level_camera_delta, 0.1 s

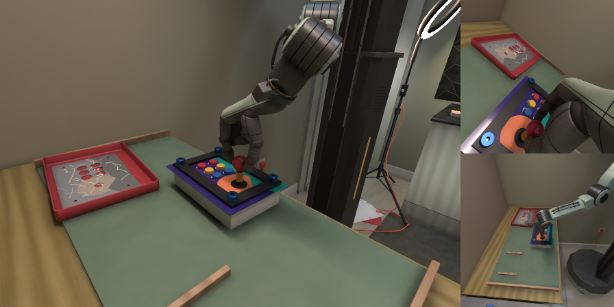R 27 241 501, 0 100 0, -68 0 73, 18, tips 21 31 149, 20 81 150, 9 54 76, -14 51 68. Base. Camera 1166, 1 41 91, 100 -3 0

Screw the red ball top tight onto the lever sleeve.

R501500501500461500503t499497500i499503500m500499501r500500500 B500500500
